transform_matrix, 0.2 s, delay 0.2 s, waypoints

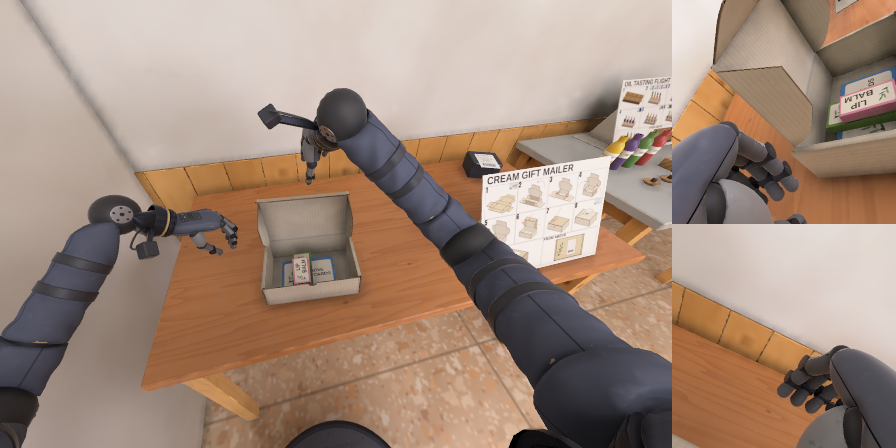R 627 -14 1087, 21 20 -96, 98 1 21, 59, tips 15 10 124, 21 83 125, 4 84 125, -12 84 121, -27 86 109. L 564 213 914, 9 -15 -98, -50 85 -17, 19, tips 15 -30 124, 21 -63 126, 4 -64 126, -12 -64 122, -28 -66 109. Base. Head -8 44. Camera 132 -11 1379, 71 -10 -70, -14 -99 0
right matrix: -0.050 0.977 0.205 0.627 0.979 0.008 0.203 -0.014 0.197 0.211 -0.958 1.087; gripper: 0.059; thumb: 0.015 0.010 0.124; index: 0.021 0.083 0.125; middle: 0.004 0.084 0.125; ring: -0.012 0.084 0.121; little: -0.027 0.086 0.109
left matrix: -0.862 -0.500 0.085 0.564 -0.507 0.848 -0.152 0.213 0.004 -0.174 -0.985 0.914; gripper: 0.019; thumb: 0.015 -0.030 0.124; index: 0.021 -0.063 0.126; middle: 0.004 -0.064 0.126; ring: -0.012 -0.064 0.122; little: -0.028 -0.066 0.109
base: 0.000 0.000 0.000
head: -0.138 0.768

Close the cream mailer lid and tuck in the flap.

right matrix: -0.034 0.992 0.121 0.622 0.979 0.008 0.206 -0.013 0.203 0.126 -0.971 1.057; gripper: 0.058; index: 0.021 0.084 0.125
base: -0.001 0.000 0.000
